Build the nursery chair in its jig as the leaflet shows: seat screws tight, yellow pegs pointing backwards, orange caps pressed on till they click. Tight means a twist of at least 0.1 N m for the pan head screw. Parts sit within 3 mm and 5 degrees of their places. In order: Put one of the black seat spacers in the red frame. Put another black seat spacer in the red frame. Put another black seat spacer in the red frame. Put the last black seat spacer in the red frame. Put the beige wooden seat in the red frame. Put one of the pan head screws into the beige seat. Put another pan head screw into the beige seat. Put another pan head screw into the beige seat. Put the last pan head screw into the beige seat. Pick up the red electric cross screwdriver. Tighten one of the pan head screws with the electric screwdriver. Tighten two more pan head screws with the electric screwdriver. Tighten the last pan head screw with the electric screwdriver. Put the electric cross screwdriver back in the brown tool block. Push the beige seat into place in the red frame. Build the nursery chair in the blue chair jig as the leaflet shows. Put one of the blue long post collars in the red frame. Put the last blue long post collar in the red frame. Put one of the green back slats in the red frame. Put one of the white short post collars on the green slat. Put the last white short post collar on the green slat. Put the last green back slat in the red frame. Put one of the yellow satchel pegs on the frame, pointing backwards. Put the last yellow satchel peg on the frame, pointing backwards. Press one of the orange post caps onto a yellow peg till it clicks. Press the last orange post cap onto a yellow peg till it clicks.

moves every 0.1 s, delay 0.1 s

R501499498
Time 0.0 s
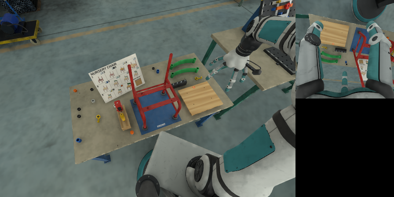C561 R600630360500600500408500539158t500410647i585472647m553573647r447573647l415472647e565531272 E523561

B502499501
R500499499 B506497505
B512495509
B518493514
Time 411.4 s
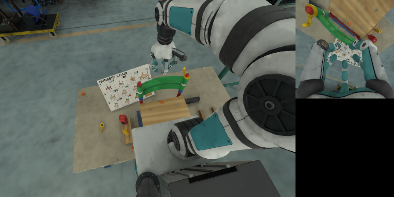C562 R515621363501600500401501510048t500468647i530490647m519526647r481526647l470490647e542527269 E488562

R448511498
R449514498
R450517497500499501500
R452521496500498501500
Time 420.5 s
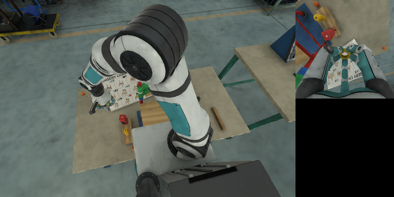C562 R440670334499600500466500594026t500481647i519494647m513518647r487518647l480494646e504537297 E488562

R515472503500518499500
R515472503500518500500
R516473503500518500500
R516472503500519500500
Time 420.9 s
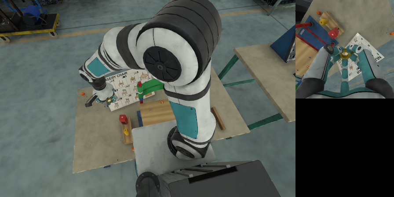C562 R446658336500600500493500600026t500481647i519494647m513518647r488518647l481494646e514532293 E488562

R516472503500519500500
R517472503500518500500
R518472504500518499500
R519472504500518499500
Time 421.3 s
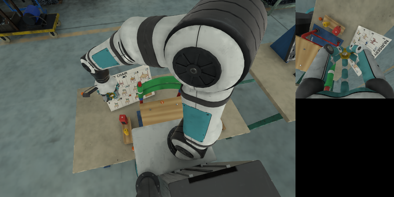C562 R453647338500600501521500598026t500481647i519494647m513518647r488518647l481494646e524529288 E488562

R520472505500518500500
R522472506500519500500
R523472507500519500500
R526473508500518500500
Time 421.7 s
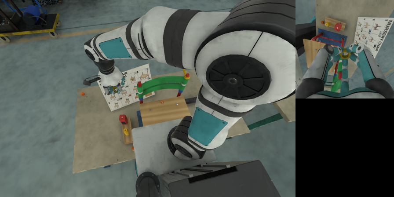C562 R461635340500600500548500588026t500481647i519494647m513518647r488518647l481494646e533527282 E488562

R529475509500518500500
R534480511500519499500
R538487512500518499500
R540498514500517500500
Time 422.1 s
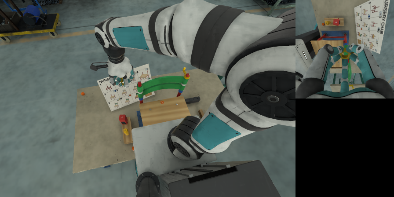C562 R473624344500600500570500571026t500481647i519494647m513518647r488518647l481494646e541526276 E488562

R538507513500516500500
R527513509500512499500i487506493m492488493
R515514505500508499500
R506510502
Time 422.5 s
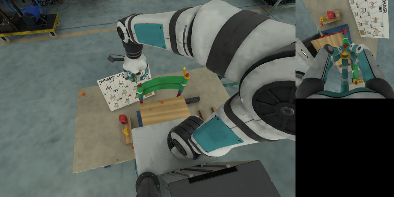C562 R488626349499600500585500553026t500481647i519494647m513518647r488518647l481494646e543526272 E488562

hold
hold
hold
R502503500501501500500
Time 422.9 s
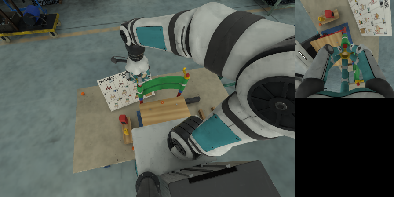C562 R489629350500600500586500551026t500481647i519494647m513518647r487518647l481494646e542526273 E488562

R502507499
R502508499
R502507500
R502507500
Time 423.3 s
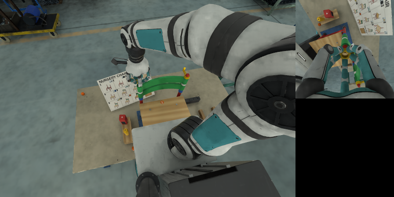C562 R489631350500600501587499550026t500481647i519494647m513518647r487518647l481494646e542526273 E488562

R502508500
R501508500
R501509500
R501509500
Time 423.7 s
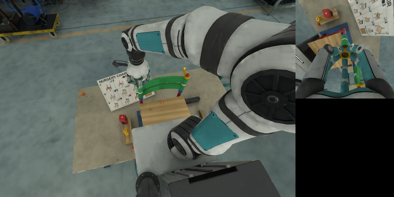C562 R489635350500600501587499550026t500481647i519494647m513518647r487518647l481494646e541526275 E488562

R502508501
R502507501
R501506501
hold
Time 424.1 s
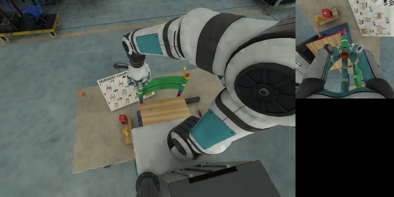C562 R489639350500600501587499550026t500481647i519494647m513518647r487518647l481494646e540526277 E488562

R501501500
hold
Ri487505493r510489493l510504495
Rt500508496i490503495m495490495r507491495l508503496
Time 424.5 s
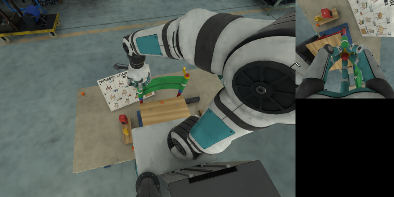C562 R489640350500600501587499550026t500481647i519494647m513518647r487518647l481494646e539526277 E488562

Rt500503499i497501499m498497499r503497499l503501499
Rt500499500i501500500m500501500r499500500l500499500
Rl499500500
Rt500499500m501500500r500501500l499500500
Rt500499500i501500500m501500500r500501500l499500500
